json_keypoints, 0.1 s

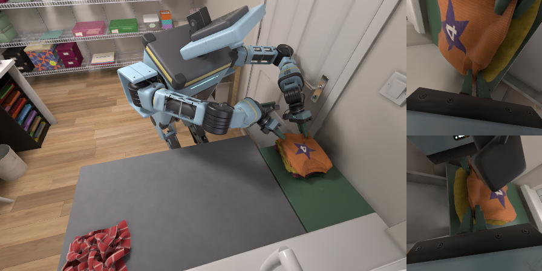R 507 219 859, 72 37 -59, 70 -37 62, 7. L 574 319 861, 64 -6 -77, -70 36 -61, 9. Base. Camera 719 -510 1553, -51 46 -73, 67 74 0
{"right": {"points": [420.8, 174.8, 929.9, 497.7, 223.9, 850.8, 516.4, 214.1, 867.4]}, "left": {"points": [497.4, 326.2, 953.2, 564.0, 324.4, 852.3, 584.5, 313.8, 870.3]}, "base": [0.0, 0.0, 0.000]}

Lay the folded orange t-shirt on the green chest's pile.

{"right": {"points": [418.8, 174.8, 936.3, 491.4, 226.3, 853.4, 518.8, 211.8, 877.8]}, "left": {"points": [495.7, 329.1, 960.0, 558.7, 329.2, 855.9, 586.6, 314.7, 880.4]}, "base": [-0.1, -0.2, 0.000]}
